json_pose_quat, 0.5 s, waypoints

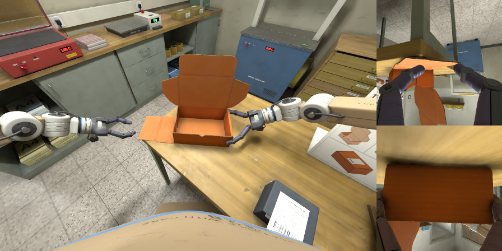R 446 -166 906, 7 85 -53, -100 9 1, 126, tips 0 -86 138, 0 82 140. L 453 262 892, 41 -70 -59, 86 51 0, 46, tips 0 31 146, 0 -31 147. Base. Head 0 52. Camera 97 1 1360, 62 0 -79, 0 -100 0
{"right": {"position": [0.446, -0.166, 0.906], "rotation": [0.357, -0.587, 0.647, 0.330], "gripper": 0.126, "thumb": [0.000, -0.086, 0.138], "index": [0.000, 0.082, 0.140]}, "left": {"position": [0.453, 0.262, 0.892], "rotation": [0.393, 0.443, 0.773, -0.226], "gripper": 0.046, "thumb": [0.000, 0.031, 0.146], "index": [0.000, -0.031, 0.147]}, "base": [0.000, 0.000, 0.000], "head": [0.001, 0.901]}

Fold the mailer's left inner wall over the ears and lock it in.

{"right": {"position": [0.462, -0.166, 0.926], "rotation": [0.273, -0.536, 0.684, 0.412], "thumb": [0.000, -0.057, 0.148], "index": [0.000, 0.032, 0.149]}, "left": {"position": [0.455, 0.262, 0.886], "rotation": [0.396, 0.439, 0.775, -0.225]}}
